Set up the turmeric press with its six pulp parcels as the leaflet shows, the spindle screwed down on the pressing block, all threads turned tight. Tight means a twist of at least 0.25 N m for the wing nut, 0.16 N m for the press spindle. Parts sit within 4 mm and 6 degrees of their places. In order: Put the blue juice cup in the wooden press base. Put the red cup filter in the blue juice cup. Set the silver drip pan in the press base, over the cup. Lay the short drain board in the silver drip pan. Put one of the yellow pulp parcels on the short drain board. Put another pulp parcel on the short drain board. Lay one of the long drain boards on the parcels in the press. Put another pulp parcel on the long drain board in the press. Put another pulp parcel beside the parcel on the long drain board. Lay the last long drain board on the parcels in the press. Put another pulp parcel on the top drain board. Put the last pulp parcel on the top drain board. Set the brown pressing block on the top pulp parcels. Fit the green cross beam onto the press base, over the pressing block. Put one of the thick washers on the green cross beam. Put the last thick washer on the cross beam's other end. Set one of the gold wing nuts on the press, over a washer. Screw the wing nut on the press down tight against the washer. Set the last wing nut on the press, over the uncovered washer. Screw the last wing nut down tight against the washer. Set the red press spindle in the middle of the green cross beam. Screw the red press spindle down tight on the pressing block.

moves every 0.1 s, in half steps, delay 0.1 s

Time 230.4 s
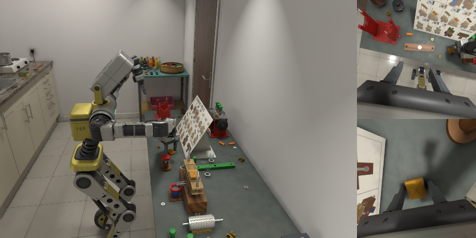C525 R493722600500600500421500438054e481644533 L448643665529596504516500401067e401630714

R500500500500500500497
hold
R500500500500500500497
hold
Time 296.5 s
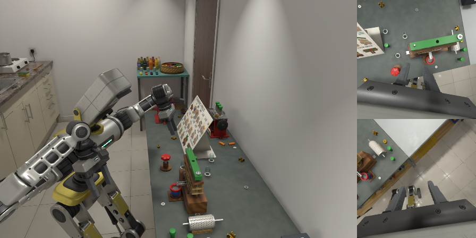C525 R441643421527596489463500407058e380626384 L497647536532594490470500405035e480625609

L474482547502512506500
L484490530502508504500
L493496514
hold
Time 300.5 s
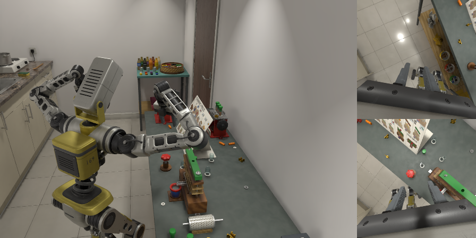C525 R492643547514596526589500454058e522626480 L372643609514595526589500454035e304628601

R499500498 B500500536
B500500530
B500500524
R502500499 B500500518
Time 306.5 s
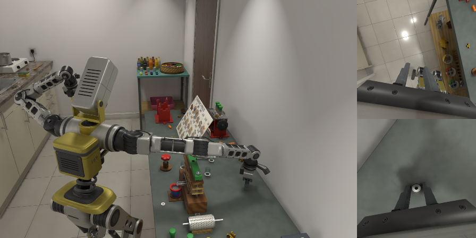C525 R596723520500600500464500407031e528651501 L359643605510595528594500466035e292628586

hold
R500500500500500500496
hold
R500500500500500500496
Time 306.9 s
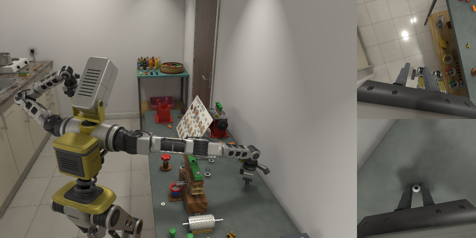C525 R596723520500600500464500407023e528651501 L359643605510595528594500466035e292628586

hold
R500500500500500500496
hold
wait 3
R500484500
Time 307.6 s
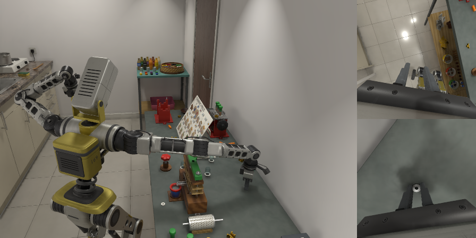C525 R596723520500600500464500407020e528651501 L359643605510595528594500466035e292628586

R500466500
R500446500
R500430500e499468479 Le500500500
R500420500
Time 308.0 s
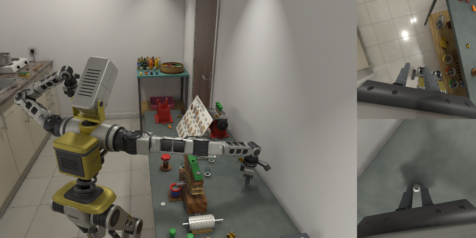C525 R596716520500600500464500407020e528648498 L359643605510595528594500466035e292628586

R500420500
R500430500
R500444500
R500462500
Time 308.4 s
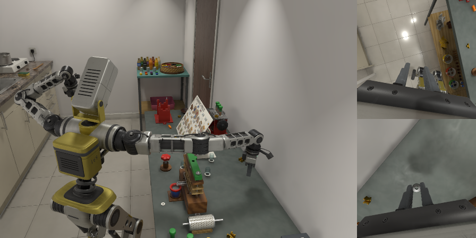C525 R596698520500600500464500407020e528642496 L359643605510595528594500466035e292628586

R500476500
R500488500
hold
hold
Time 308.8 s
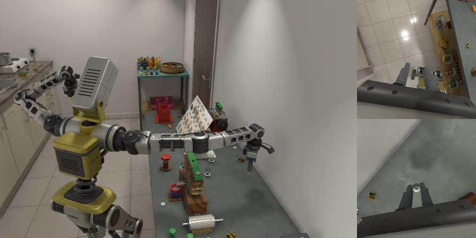C525 R596693520500600500464500407020e528641496 L359643605510595528594500466035e292628586

hold
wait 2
B500500491
B500500476
R500502496 L502500499 B500500459
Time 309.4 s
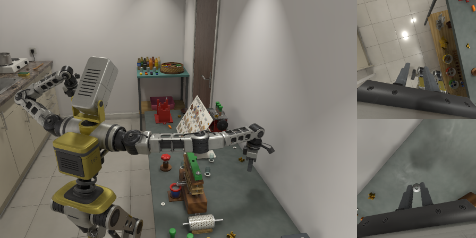C525 R596693516500600500463500407020e527641492 L361644605511595528593500464035e294628589

B500500447
L503500501 B500500438
R499500498 B500500435
B500500436
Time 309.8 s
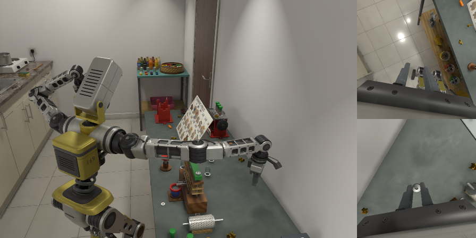C525 R594693482500600500447500415020e521641468 L378644610515595525586500449035e310628607

B500500443
B500500453
R501498502 B500500468
R501500504 L497500500 B500500484
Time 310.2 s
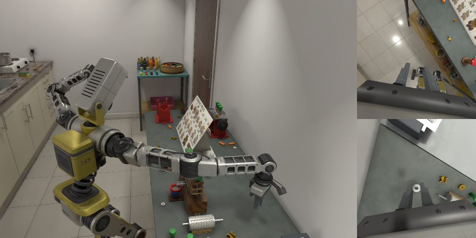C525 R586693449500600500434500425020e514641450 L394643612519595523577500436035e325628618

R502500506
hold
hold
hold
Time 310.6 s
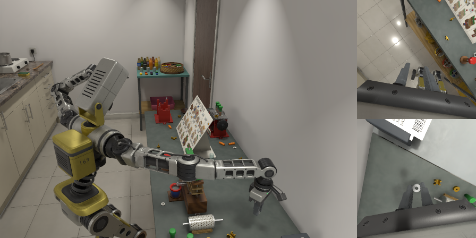C525 R586693447500600500433500426020e514641450 L396644612520595522576500434035e326628619

R494494518500496500500
R489486539500490500500
R484476561500486500500
R480470578500482500500
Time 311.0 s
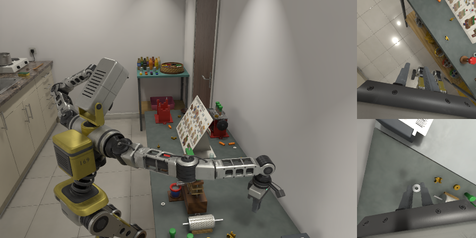C525 R584692452500600500436500423020e512641448 L396643612520595522576500434035e326628619

R477468589500480500500
R474466592501478502500
R471466592501478502500
R467466590501478502500
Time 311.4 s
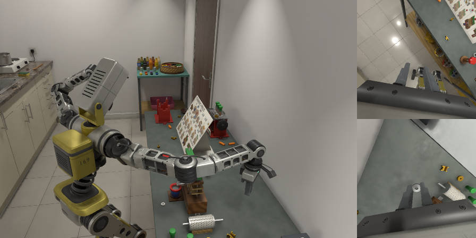C525 R580685470500600499448500414020e512640447 L396643612520595522576500435035e326628619

R460468585501476502500
R452470582500476500500
R442472577500478500500
R434472571501478502500
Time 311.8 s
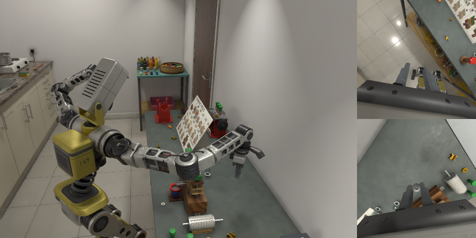C525 R569677492500600499466499406020e513638449 L396643612520595522576500434035e326628619

R429476565501478502500e497492497
R423478561501478502500e497486500
R421478558501478502500
R420478557501478502500
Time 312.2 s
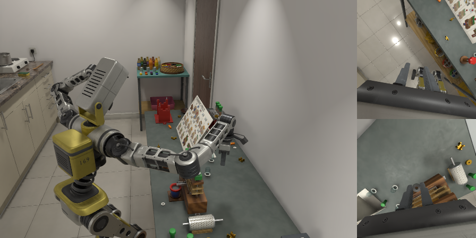C525 R553672506500600500483500401020e512636450 L396644612520595522576500435035e326628619

R420478557501478502500
R421478558498478501500
R421478558498478501500
R422478557501480502500
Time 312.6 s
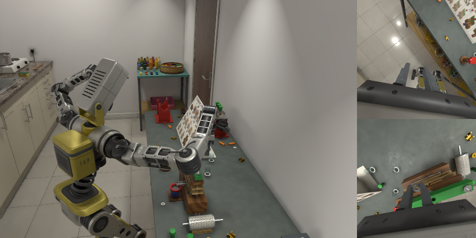C525 R535666519500600499500499400020e514632454 L396643612520595522576500434035e326628619

R430480550501482502500
R443484541501484502500e505472530
R460490530501488502500
R476494518
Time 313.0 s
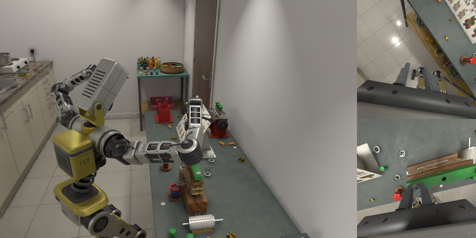C525 R522663528500600500512500401020e515627459 L396643612520595522576500434035e326628619

R488498508500498500500
R497498503500498500500
hold
hold
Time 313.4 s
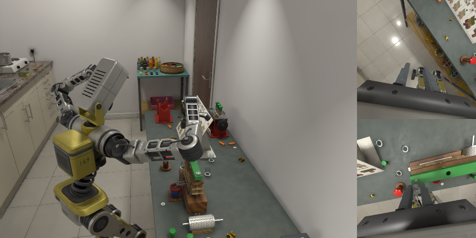C525 R518662531500600500515500401020e515626461 L396644612520595522576500434035e326628619

hold
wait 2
R503514500
R503526500
R503526500
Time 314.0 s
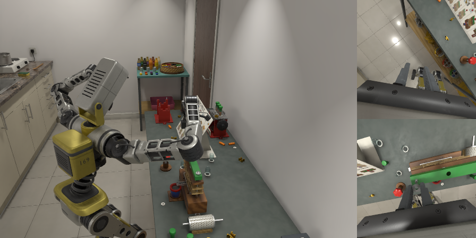C525 R519664531500600500516500401020e516627461 L396643612520595522576500434035e326628619

R500522500
R500518500
R500512500
R500506500
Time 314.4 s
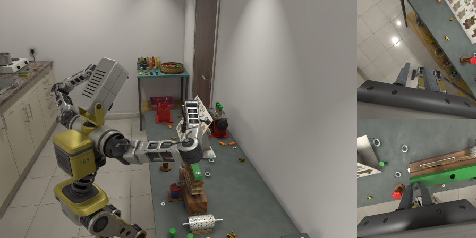C525 R519668531500600500515500401020e516628460 L396643612520595522576500434035e326628619

hold
hold
R500506500
R500512500
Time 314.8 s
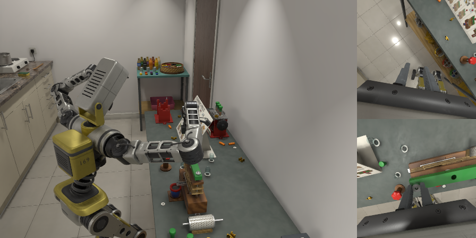C525 R519669531500600500515500401020e516629460 L396643612520595522576500434035e326628619

R500514500
R500512500
hold
hold
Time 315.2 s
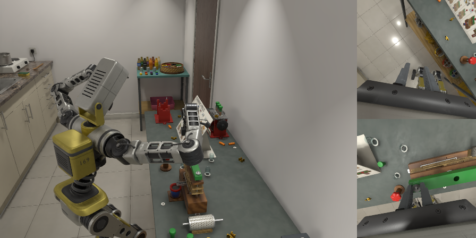C525 R519672531500600500515500401020e516630460 L396643612520595522576500434035e326628619

hold
R500500500500500500515
hold
hold
hold
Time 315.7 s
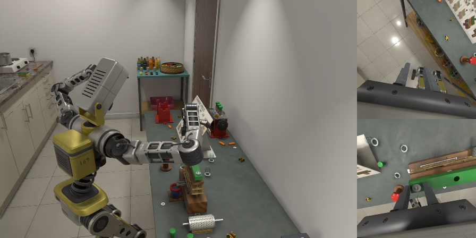C525 R519672531500600500515500401035e516630460 L396643612520595522576500434035e326628619

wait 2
R500480500
R498458501500504500503
R495446510500516500500
R492450518500526500500e497466521
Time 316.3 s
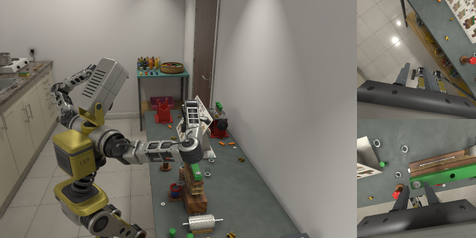C525 R518664532500600500510500400038e516627462 L396643612520595522576500434035e326628619

R481474536500530500500
R471502552500532500500
R467522563500534500500
R465530570500534500500
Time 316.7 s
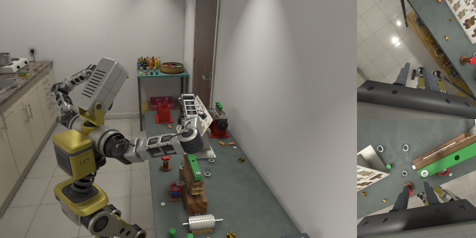C525 R513663542500600500485500401038e516621471 L396644612520595522576500434035e326628619

R461534574500534500500
R458536576500534500500e496480575
R459536578500536500500e493482577
R459536578502536499500e490490580
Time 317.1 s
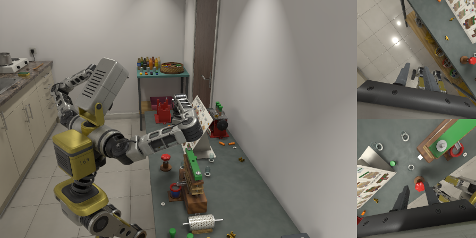C525 R505670557500600499463499407038e516618484 L396644612520595522576500435035e326628619

R459538578503536500500e486494581
R459538578501536502500
R459536578500534500500
R459538578502534499500
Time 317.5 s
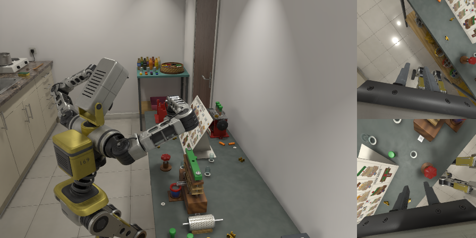C525 R495679577500600499436499423038e512616507 L396643612520595522576500435035e326628619

R459538578502536499500
R459536578501536502500
R459536578501536502500
R459536578502536499500
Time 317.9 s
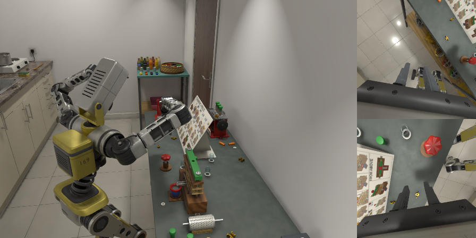C525 R487686592499600499420499440038e506619521 L396643612520595522576500435035e326628619

R458538576502534499500e445520574
R459538575502534499500
R462540573502536499500
R467546566500534500500
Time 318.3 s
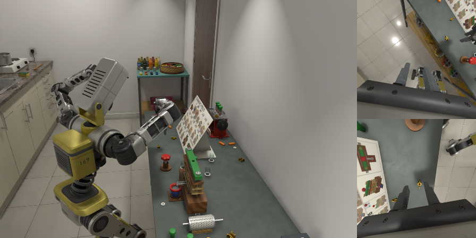C525 R477695609500600500407500464038e494625538 L396643612520595522576500435035e326628619

R477552544501530502500
R490556522502524499500
R499546508502514499500
R500530503
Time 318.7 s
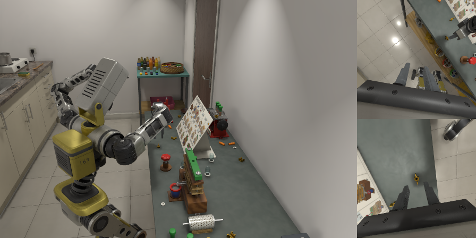C525 R473707617500600500401500485038e484636548 L396643612520595522576500434035e326628619

R500514500
hold
hold
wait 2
R499520498500502500500
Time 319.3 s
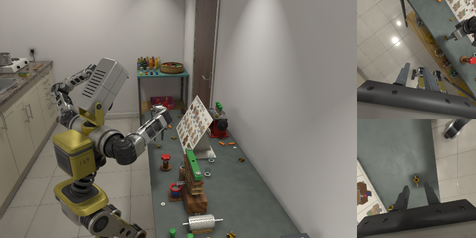C525 R473709617500600500401500485038e484637548 L396643612520595522576500434035e326628619

R499542498
R499550498500502500500
R500546500
R502538499
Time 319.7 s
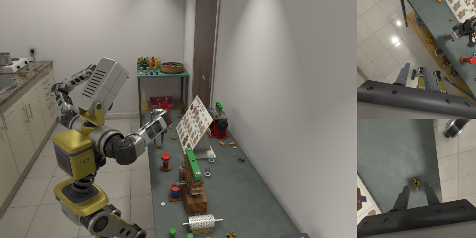C525 R473718617500600500401500487038e484642549 L396643612520595522576500434035e326628619

R500530500
R500516500
hold
hold
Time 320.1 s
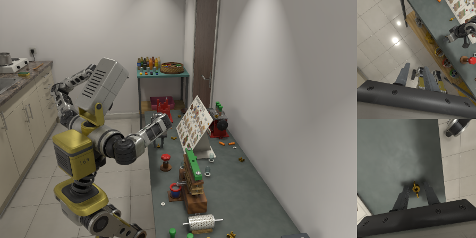C525 R473723617500600500401500487038e484645550 L396643612520595522576500434035e326628619

R500498500500500500495
hold
R500500500500500500495
R500500500500500500495
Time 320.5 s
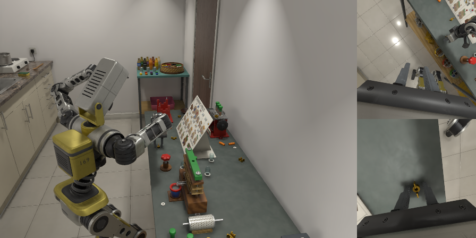C525 R473723617500600500401500487031e484645550 L396643612520595522576500434035e326628619

R500500500500500500495
R500500500500500500495
R500500500500500500495
R500500500500500500495
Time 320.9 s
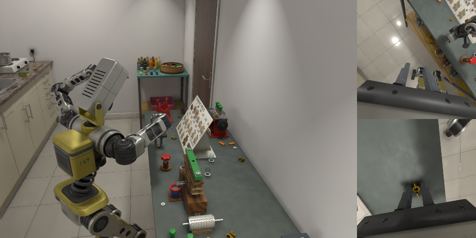C525 R473723617500600500401500487021e484645550 L396643612520595522576500434035e326628619

R500500500500500500495
R500500500500500500495
hold
R500500500500500500495
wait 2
R500484500
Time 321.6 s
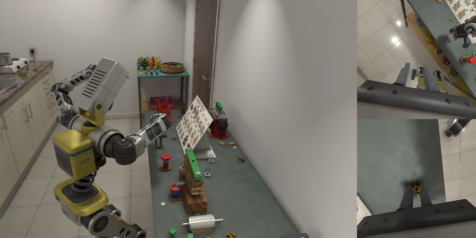C525 R473723617500600500401500487017e484645550 L396643612520595522576500434035e326628619

R500466500
R500446500
R500430500
R500420500
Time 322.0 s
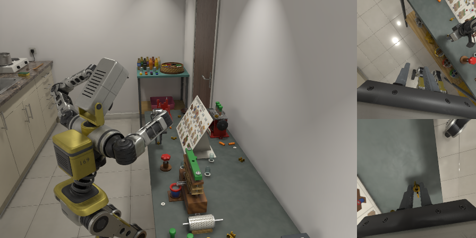C525 R473712617500600500401500487017e485638548 L396643612520595522576500434035e326628619

R500420500
R500430500
R500444500
R500460500
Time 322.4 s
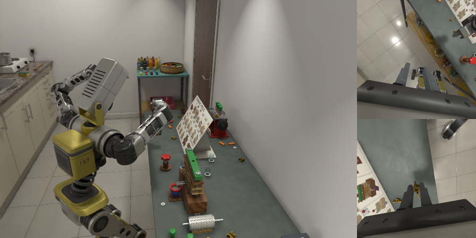C525 R473696617500600500401500487017e485630547 L396643612520595522576500434035e326628619

R500476500
R500490500
hold
hold
